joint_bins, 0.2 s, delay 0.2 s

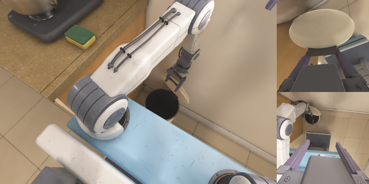R joints -21 0 85 0 95 21, 578 -68 1170, 0 0 -100, 0 -100 0, 80. L joints -11 74 86 -4 32 -6, 682 114 582, -20 8 -98, -35 -93 0, 70. Torso joints 622. Camera 213 35 1343, 38 25 -89, 54 -84 0

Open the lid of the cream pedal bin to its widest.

128 128 128 128 128 128 255 127 130 117 132 125 124 255 128
